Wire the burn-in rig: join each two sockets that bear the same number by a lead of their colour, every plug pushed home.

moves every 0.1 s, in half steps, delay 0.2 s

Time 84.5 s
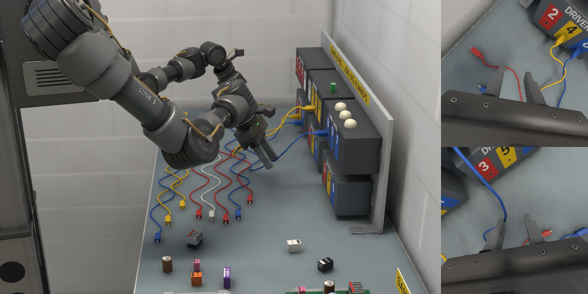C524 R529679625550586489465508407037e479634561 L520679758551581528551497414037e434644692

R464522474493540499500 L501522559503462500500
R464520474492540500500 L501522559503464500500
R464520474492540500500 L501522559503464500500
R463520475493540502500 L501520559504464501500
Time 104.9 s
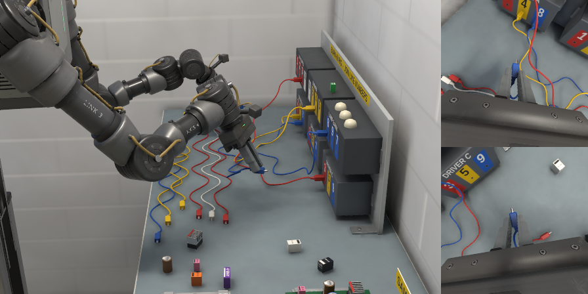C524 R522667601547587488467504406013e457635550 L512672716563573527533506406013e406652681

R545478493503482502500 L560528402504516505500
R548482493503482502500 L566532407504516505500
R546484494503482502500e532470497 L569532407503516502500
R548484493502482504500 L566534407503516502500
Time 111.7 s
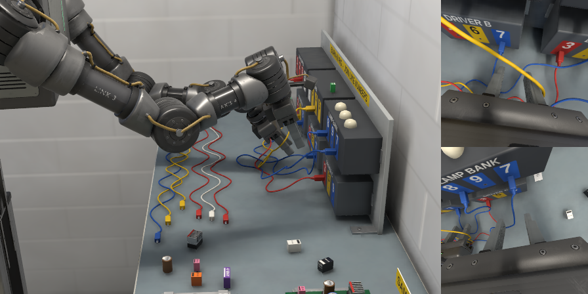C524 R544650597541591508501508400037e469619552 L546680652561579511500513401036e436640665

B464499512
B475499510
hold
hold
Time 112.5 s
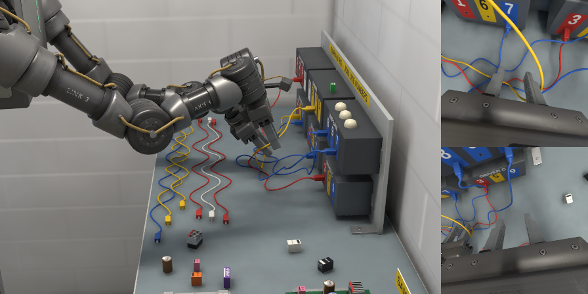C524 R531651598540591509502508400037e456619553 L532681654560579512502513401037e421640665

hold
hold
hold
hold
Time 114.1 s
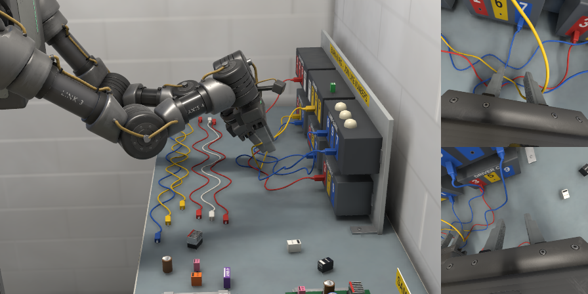C524 R527653597543590504493507401037e453623552 L526679663558579519515512402037e418642669

R468530496498528493500 L453498600497458500486
R469530494496528495500 L456496599496458499500
R469530494496526495500 L456496599496458499500
R468532496496528495500 L453498602497458500500
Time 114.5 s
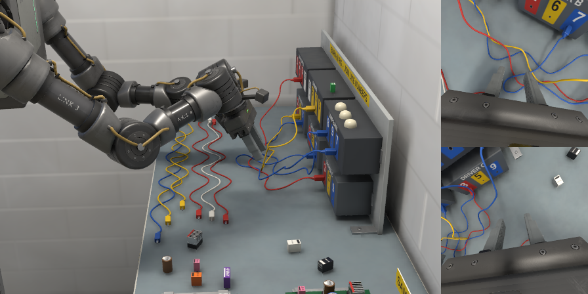C524 R520659596547588493474506404037e449628549 L516678683551580532543509410031e414643679

R468530496496528495500 L455500601497460500500
R469532494495528496500 L459504599496460499500
R470536493495528496500 L461508598496458499500
R472538491496530499500 L467512598498458499500
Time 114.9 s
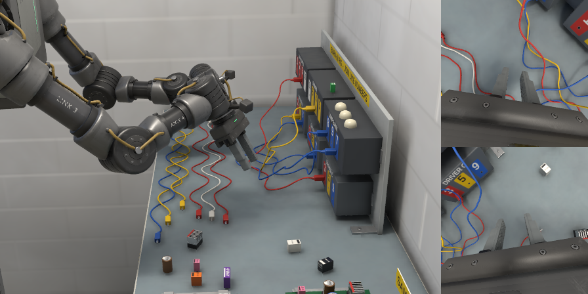C524 R514665596547586481456505410037e447631547 L507678703540581543567506426023e411642687

R473542490497530500500 L471516598498458499500
R474542491497530500500 L473518597498460499500
R473542490497530500500 L471518598498460496500
R472540491497530500500 L470516597498460496500
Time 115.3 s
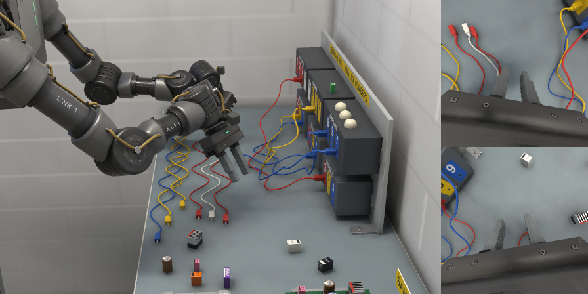C524 R508674594543585469438503422037e445632548 L501682723527582551585504448023e412639691

R472542491497530500500 L470518597500460497500
R472542491497530500500 L471518598500458497500
R473540490497528500500 L472518594500460497500
R476536492497524500500 L474516581500466497500
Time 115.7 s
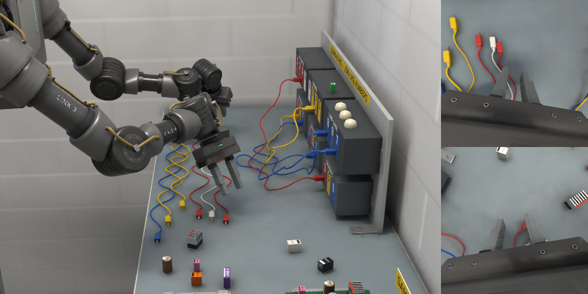C524 R502682592535584459422501437037e444632551 L495685743514582556597502474023e416636693

R480528493497520500500 L480512563501474498500
R488514496 L491504536501484498500
R497504498500504500500 L496500512
hold
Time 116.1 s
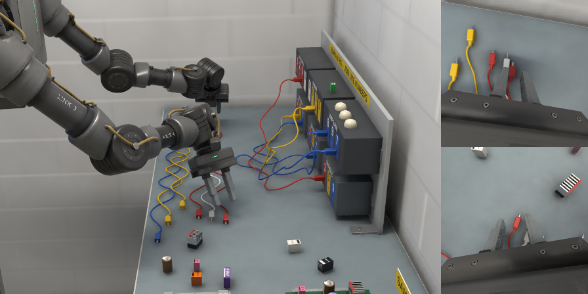C524 R499688590528583453414500448037e443633553 L491688757504581558600500494023e422631694

hold
hold
R502506501 L501506488500496500500
R502512501 L505512476500494500500
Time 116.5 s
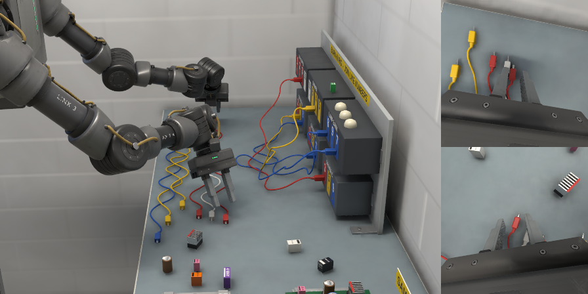C524 R499688590528584453414500448037e443633553 L491688757503581558600500494023e422631694

R502522501 L507522468500492500500
R502530501 L506528472500492500500
R502534501 L504532481500494500500
R502530501 L500530493
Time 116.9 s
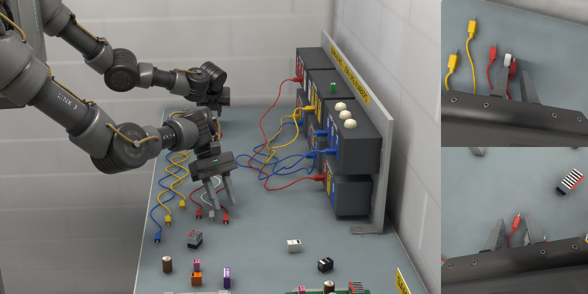C524 R499692591528584453414500448037e443632554 L492692752501581558600500499023e425630691

R499520502 L499522502
R499512502 L500514507
R500506500503500500500 L500506517
R501504498 L501504526
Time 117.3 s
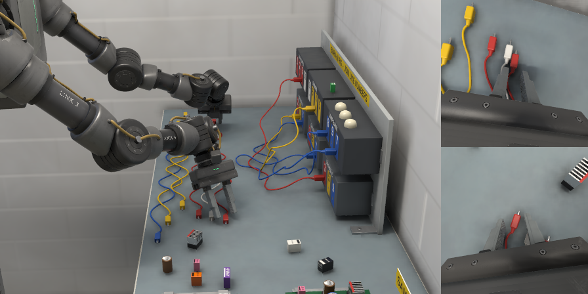C524 R499697591528583453414500448037e444631555 L492697751500581558600500500023e428629689

R500506497 L500504530
R500506500 L500504523
L499502514
L499500504
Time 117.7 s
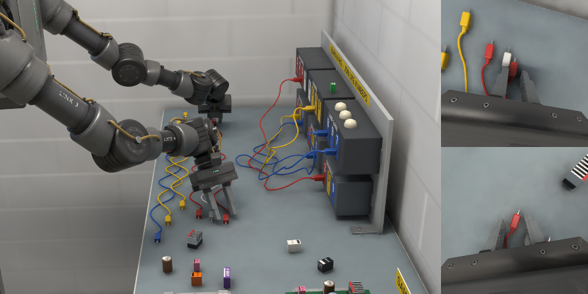C524 R499698591528584454414500448037e443631555 L492698757500581558600500500023e430625691

hold
R498500499500500500463 L498500499500500500477
hold
hold
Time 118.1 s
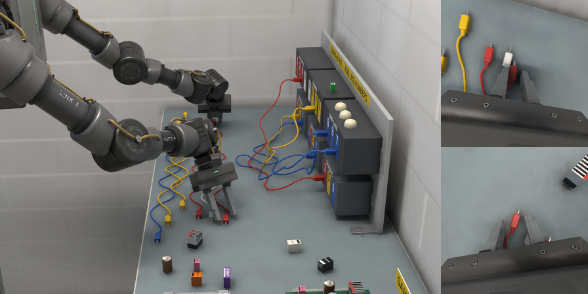C524 R499698591528584454414501448037e444631555 L492698757500581558600500500018e430625692

hold
hold
hold
hold
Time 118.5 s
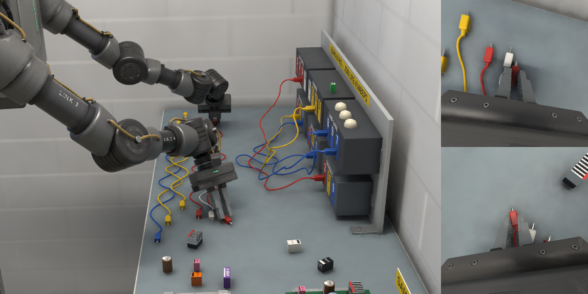C524 R499698591528584454414500448013e443631555 L492698757500581558600500500013e430625692

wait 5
R500480500 L500478500
R500458500500498500500 L501456498500502500500
R501442498500490500500 L499438494501508498500e455530516
R498442496498480499500 L497436488503516500500e445534524
R498448493497470498500e492516474 L496436479504526501500
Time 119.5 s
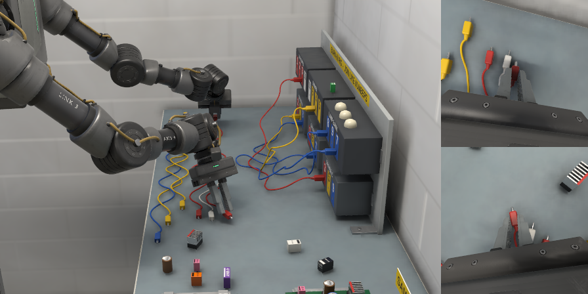C524 R499691591530584455416501446013e443632552 L492691757501581558600500498013e426629693

R499452492497464498500 L496438475506532499500
R500454493497460500500 L499440472506536499500
R499456492497460500500 L499442472506536499500
R499456492497458498500 L499440472506538499500
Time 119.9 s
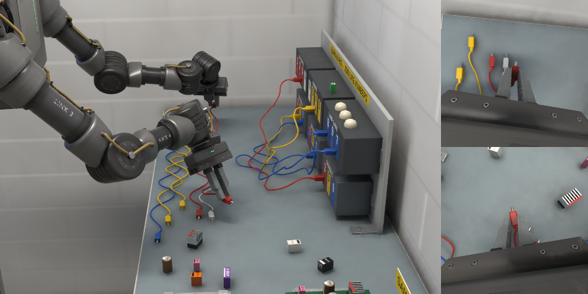C524 R499681590541583462431500428013e440636546 L491678752514579559597499477013e413635699

R500458490498460496500 L496440472507536498500
R499456492500460497500 L498438473507536498500
R499456492498460499500 L498440473505536496500
R499456494497458498500 L499440472505538496500
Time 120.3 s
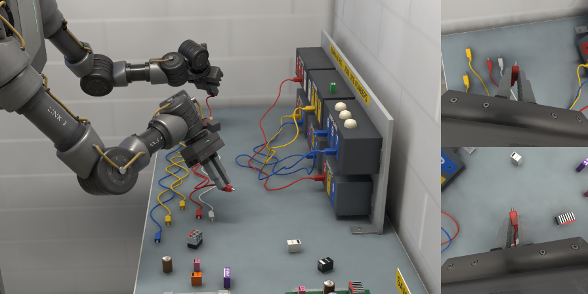C524 R499672588551582474455501411013e437640540 L491666746530577557588500453013e402638703

R500456493498458496500 L499442472505536496500
R499456492500458497500 L499440472505536496500
R499458492500460497500 L499442472502534497500
R499464494500466497500 L498448476502530497500
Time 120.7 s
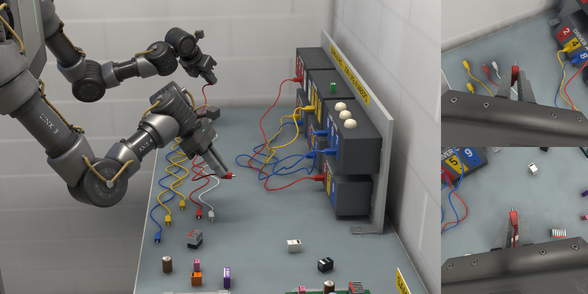C524 R499663587558581490483500401013e431644537 L491654741546574549573500432013e397643698

R501472496500474497500 L499462484502524497500
R500484500500484500500e481506518 L499480492502514497500
R500492500e490502513
R500498500500500500500e498500506
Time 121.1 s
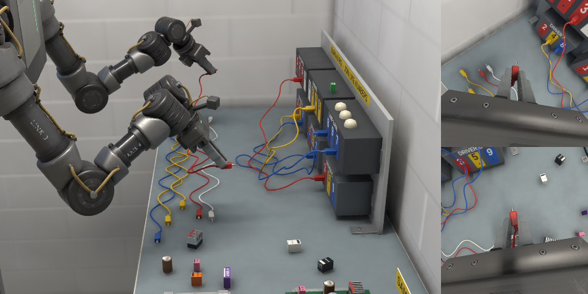C524 R499657586560580502502500400013e425647539 L490646737555572542560499420013e400647686

hold
R500500500
L501498498
hold
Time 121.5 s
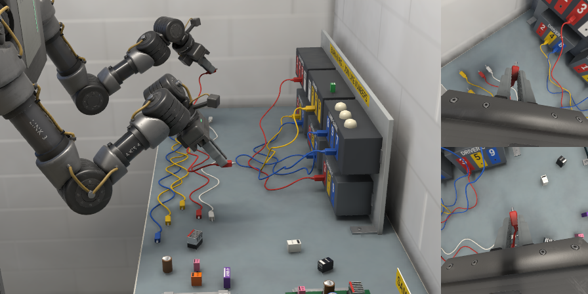C524 R499657586560580502503500400013e425647540 L490646737556572542560500420013e400647686

hold
B505500504
B516500512
B530501524
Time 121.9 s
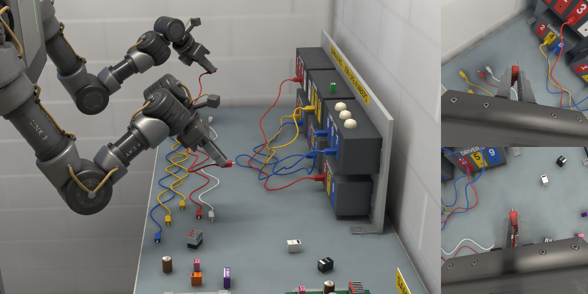C524 R499657586560580502503500400013e425647540 L490645737556572542561499420013e400647686

L508506503 B542501534
R511506506 B552502541
L506506505 B560502546
B565503551
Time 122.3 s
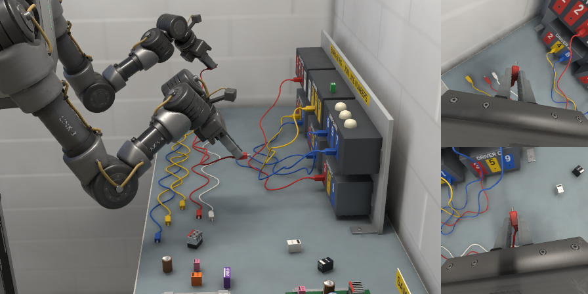C524 R514657601560580507511500401013e445647548 L492645750552572547567499426013e407647692

R499500501 B566503552
B565503551
B560503546
B552502540
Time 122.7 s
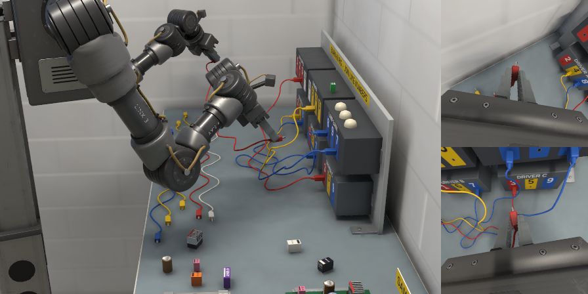C524 R538657629558580516526500403013e477647567 L494646774544572554577500437013e418647703

B541501532
B529501522
L494494495 B516501513
R494496492 L496494493
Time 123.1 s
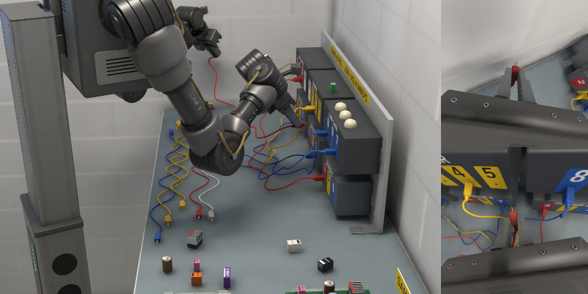C524 R551658650556580521535500406013e496647581 L494646790539572558583500445013e425647711

hold
hold
R500498500
hold
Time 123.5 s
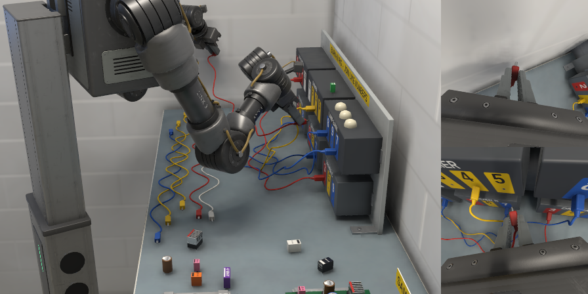C524 R551657650556580522536500407013e497647582 L493645790539572558584500445013e425647712

hold
hold
hold
hold
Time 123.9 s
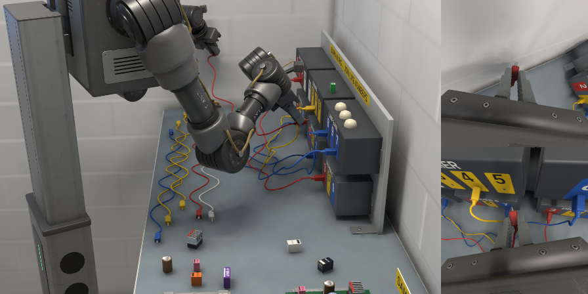C524 R552657651556580522536500407013e498647582 L493646790538572558584500445013e425647712

hold
hold
hold
hold
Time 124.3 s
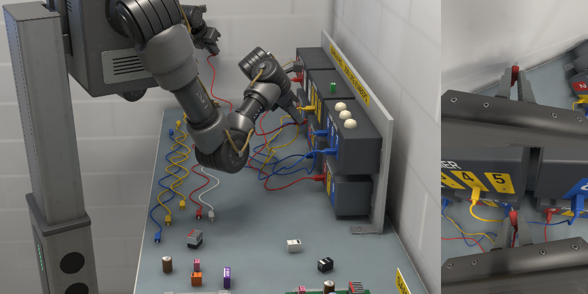C524 R552657650556580522536500407013e498647582 L493646790538572558584500445013e425647712

R488506522503500505500 L520500487498512501500
R477514549508500512500 L542500477498522504500
R467520570510500515500 L563502468496530505500
R467522577511500517500 L568502469497534507500
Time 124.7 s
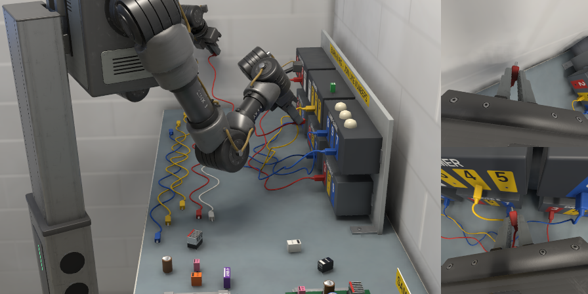C524 R549658655553581524536504407013e498646584 L497646788542573554579499439013e431647709

R463522582512500518500 L572502464496538505500
R462522580512500518500 L571502462496538505500
R471528572512504514500 L571506462497538507500
R486536565510508508500 L570510465497538507500
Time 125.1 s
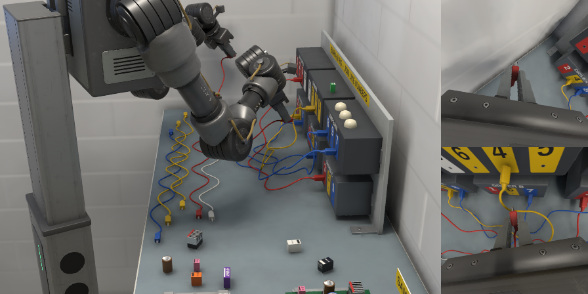C524 R542663671543585529534515407013e501643591 L511646781551576541562501421013e447643701

R501548552507516503500 L568516469499536506500
R513556544504520499500 L569518471499536506500
R517558539505522497500 L569522471499538506500
R520558537505524497500 L568522472499538506500
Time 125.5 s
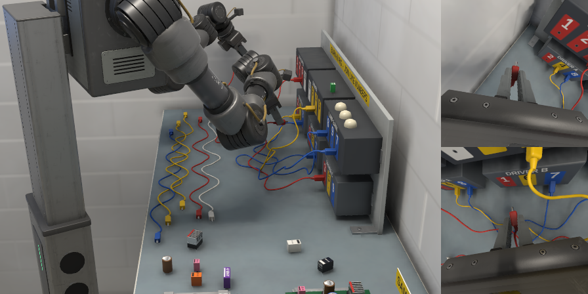C524 R541672683544585529524520405013e512635593 L525649775556579526539502408013e458637699

R518558538505524497500 L569522471499538506500
R518556538502524496500e500464558 L566520473501536504500
R515548533502520496500e490468557 L557518477499532503500
R512536528502516496500 L546516482499524503500
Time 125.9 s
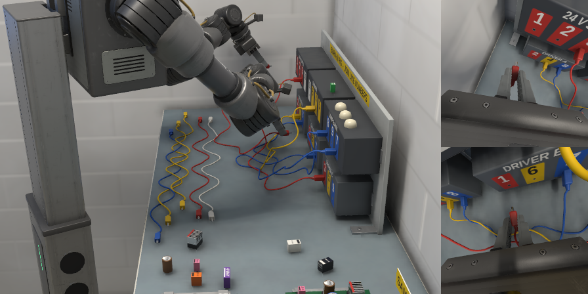C524 R545684690550583523509522403013e516627602 L539654769558581510513503401013e466630701

R506520516 L525506491501514502500
hold
hold
hold
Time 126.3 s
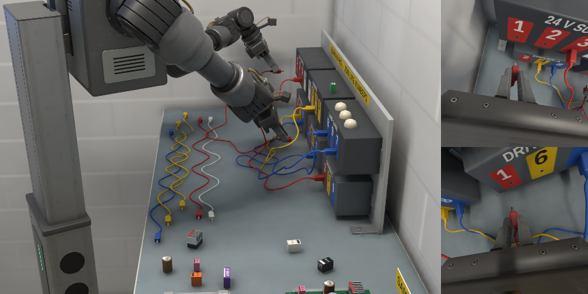C524 R547689694553582520502523403013e514624609 L546656767558582503501503400013e469626704

hold
R504500499 L504502502
R526502495500502500500 L526500507498500501500
R548502490 L549498513
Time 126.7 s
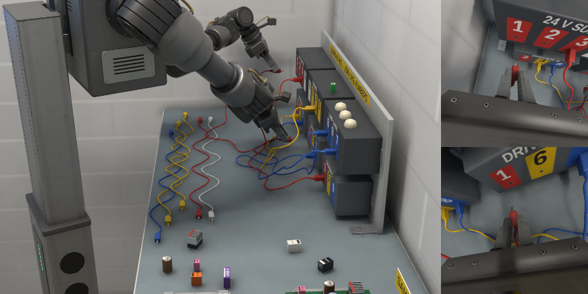C524 R547689694553582520502523403013e514624609 L546656767558582503501503400013e469626704

R552502492 L554498512499498503500
R542502494 L542500508
R528500498 L528498503
R522498500500500500500 L518496502
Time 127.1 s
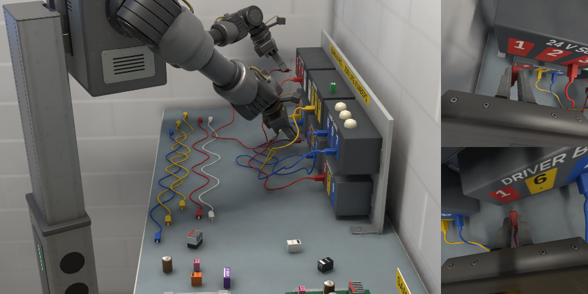C524 R556690692553582520501523403013e516622609 L555656769556583503502502400013e472619710

R517496501 L516498499
R517498501 L517498501
L514500500
R511500498
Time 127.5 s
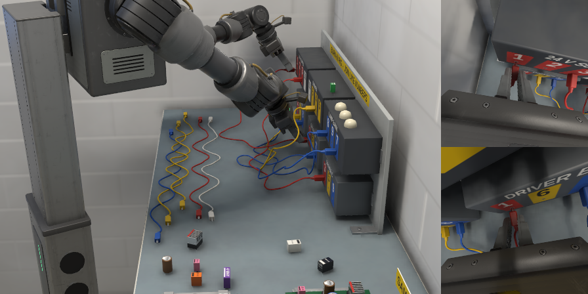C524 R559689693553583520501523403013e517620610 L558656769556583503502502400013e473616712

L507500500
L507500500
R511500498
R518500498 L516500499
R531500499 L529500500
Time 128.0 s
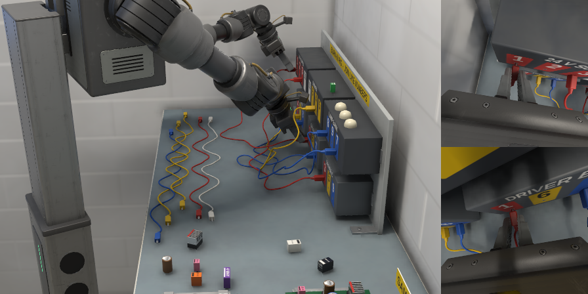C524 R559689693552583520502523403013e517620610 L559656769556583503502502400013e473615713

R538500499 L536500500
R535500498 L534500501
R535500498 L533500500
R535500498
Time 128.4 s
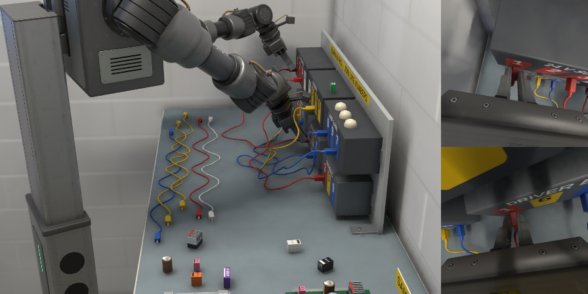C524 R561689693551583520502522402013e517619611 L560655769554584503502502400013e474612715

R535500498
L531500499503500493500
L533500500
R537500497
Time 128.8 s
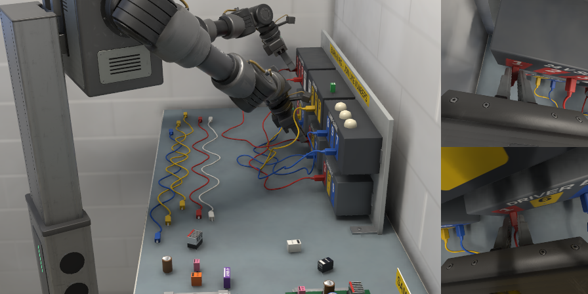C524 R561689693551584520502522402013e517619611 L560655769554584503502502400013e475611715

hold
R535502498 L531502499
R521502498 L516502499
R506502498501504494524 L504502499501500494524
R503502498 L502502499
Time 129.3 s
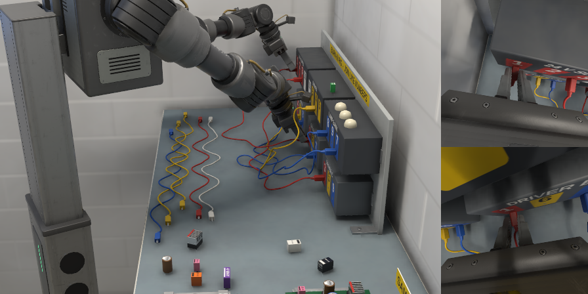C524 R561689693551584520502522402013e517619611 L560655769554584503502502400013e474612715

R505502497 L503502498
R500502500501500497500 L503502498
L497500502501500497500
R494498506 L492500506
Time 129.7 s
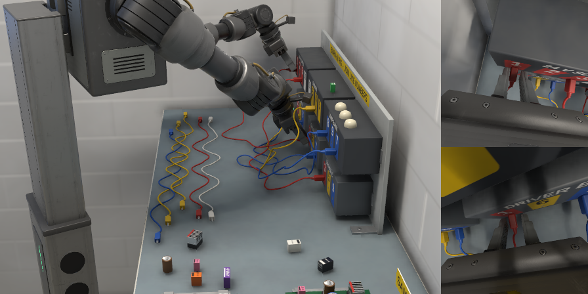C524 R562689691553583519500522403037e517620610 L562656768556583503502502400034e474615713

R494498506 L493500504
hold
R502500499
L503498498
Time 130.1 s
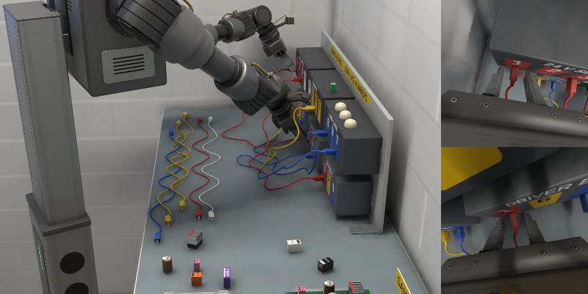C524 R561689693553582520501523403037e516620611 L560656769557582503502502400037e473615713

R502500496
R502500496 L504498495
R501500497 L501500497
hold
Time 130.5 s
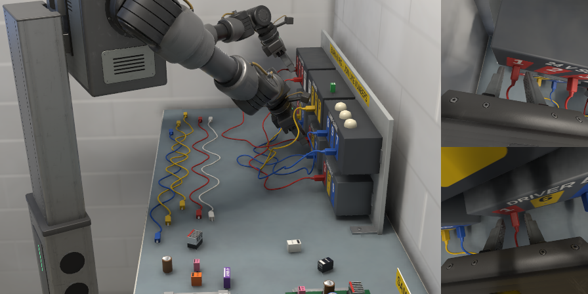C524 R561689693553582520501523403037e517620610 L560656769557582503502503400037e473615713

hold
R485480496 L487478499
R473462492499500503500e514510474 L473458496
R457458490499498510500e508516473 L456448488501500502500
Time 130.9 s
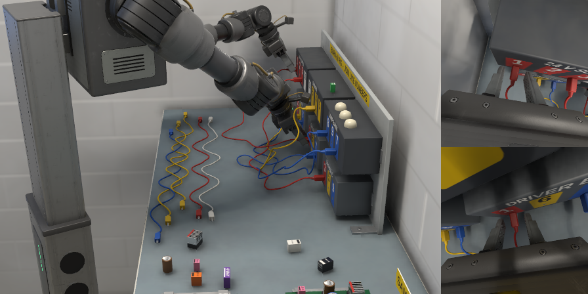C524 R561689693553582520501522403037e517620609 L560656769557582503502503400037e473616712

R451470492499496517500e493520483 L446454481
R439486495501494526500 L437458477501500504500
R438496498500494529500 L437466477499500506500
R458500499499496520500 L456480484
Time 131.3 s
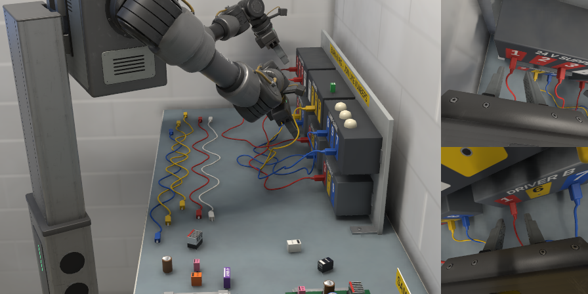C524 R552682691546586521501523403037e516625605 L551646766556583504502503400037e472622706

R484500501
hold
hold
hold
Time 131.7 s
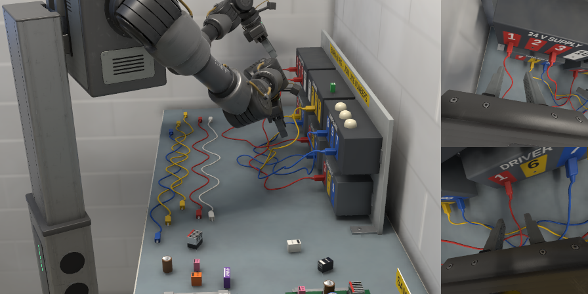C524 R545682691535591521501522403037e513627606 L543642764554584504502503400037e471624703

hold
B499500499
B493500495
R499500498 B482500488
